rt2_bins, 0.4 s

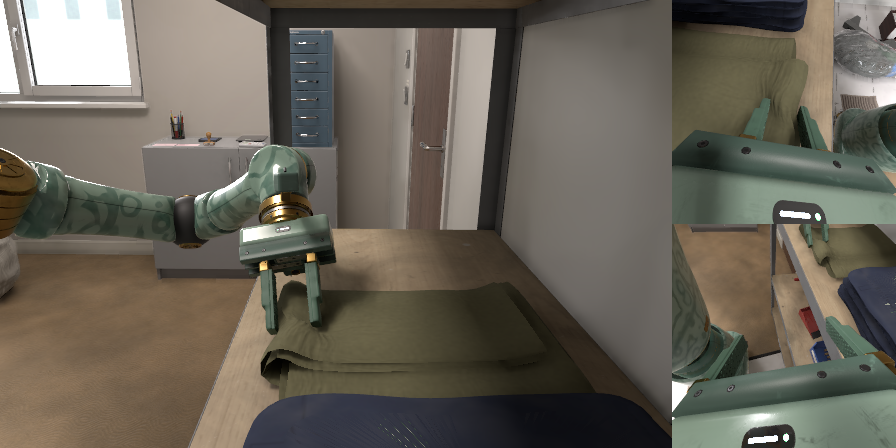R 381 -179 971, 19 80 -57, 96 -3 28, 110. L 549 154 917, 18 -75 -64, -98 -7 -19, 39. Camera 638 -344 1193, -8 95 -31, 100 8 0

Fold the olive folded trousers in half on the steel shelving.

0 128 128 128 128 128 128 0 137 128 129 128 128 129 197
